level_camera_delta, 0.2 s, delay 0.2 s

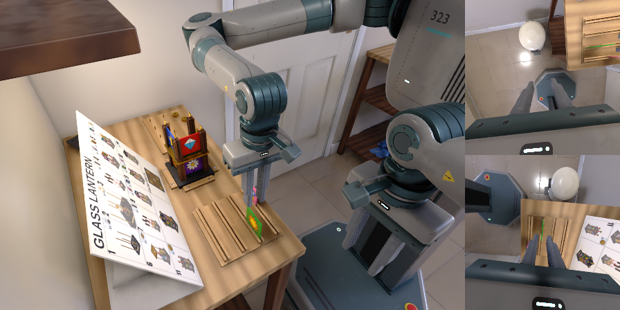R 46 490 411, 0 100 0, -90 0 -44, 22. L 224 452 250, 0 100 0, -50 0 86, 46. Base. Camera 630, 0 66 75, 100 1 0

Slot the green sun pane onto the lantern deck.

R504514497499495500500 L500500500 B500500500
